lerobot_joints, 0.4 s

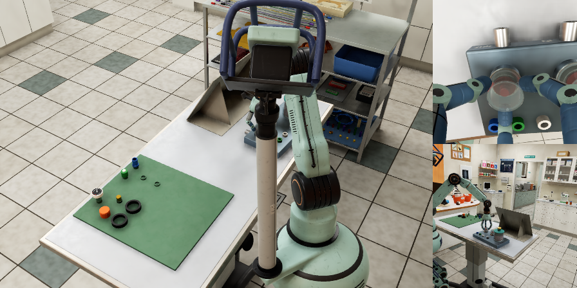R joints 16 25 98 2 49 84, 475 -140 78, -1 0 -100, -20 -98 0, 35, tips 0 -25 146, 23 13 146, -22 13 147. Torso joints 282. Base. Camera -721 733 1225, 67 -37 -64, -49 -87 0
{"j1.pos": 16.1, "j2.pos": 25.5, "j3.pos": 98.5, "j4.pos": 2.4, "j5.pos": 49.2, "j6.pos": 84.0, "grip.pos": 25, "thumb_x.pos": 0.0, "thumb_y.pos": -25.4, "thumb_z.pos": 146.4, "index_x.pos": 22.9, "index_y.pos": 13.3, "index_z.pos": 146.1, "middle_x.pos": -21.7, "middle_y.pos": 13.0, "middle_z.pos": 146.7, "t1.pos": 282.1, "forward.pos": 0.0, "left.pos": 0.0, "turn_left.pos": 0.0}

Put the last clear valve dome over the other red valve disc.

{"j1.pos": 16.2, "j2.pos": 23.9, "j3.pos": 97.9, "j4.pos": 2.3, "j5.pos": 51.3, "j6.pos": 83.9, "grip.pos": 36, "thumb_x.pos": 0.0, "thumb_y.pos": -36.3, "thumb_z.pos": 146.6, "index_x.pos": 32.4, "index_y.pos": 18.8, "index_z.pos": 146.3, "middle_x.pos": -31.4, "middle_y.pos": 18.5, "middle_z.pos": 146.7, "t1.pos": 282.1, "forward.pos": 0.0, "left.pos": -0.1, "turn_left.pos": 0.0}
